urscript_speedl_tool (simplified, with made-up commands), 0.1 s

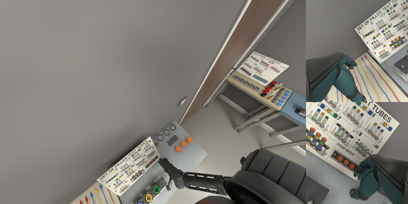R 82 967 35, 0 100 0, -61 0 79, 34, tips 15 23 124, 23 71 125, 6 72 125, -10 40 65. L -247 814 -354, 0 100 0, 59 0 -81, 96, tips 15 12 123, 23 -106 124, 6 -106 125, -10 -40 66. Base. Camera 1057, 0 83 56, 100 0 0

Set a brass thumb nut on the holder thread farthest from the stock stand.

right: speedl(in_tool([-0.126, 0.045, 0.112, 0.00, 0.00, 0.00]), a=5)
right: rq_move(157)
right: set_thumb([0.000, 0.000, 0.000])
right: set_index([0.000, 0.000, 0.000])
right: set_middle([0.000, 0.000, 0.000])
right: set_ring([0.000, 0.000, 0.000])
left: speedl(in_tool([0.000, 0.000, 0.000, 0.00, 0.00, 0.00]), a=5)
left: rq_move(0)
left: set_thumb([0.000, 0.000, 0.000])
left: set_index([0.000, 0.000, 0.000])
left: set_middle([0.000, 0.000, 0.000])
left: set_ring([0.000, 0.000, 0.000])
set_base([0.000, 0.000, 0.00])
